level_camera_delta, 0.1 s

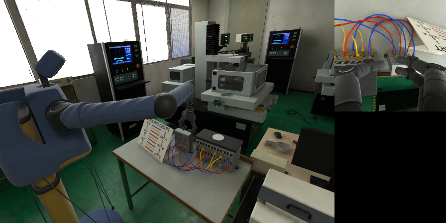R 112 659 1119, -10 99 12, -74 -16 65, 25, tips 0 -24 159, 15 23 160, -15 23 160. Base. Camera 1787, -3 40 92, 100 7 0

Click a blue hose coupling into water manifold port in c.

R508453496494500496501t500500500i500500500m500500500 B500500500
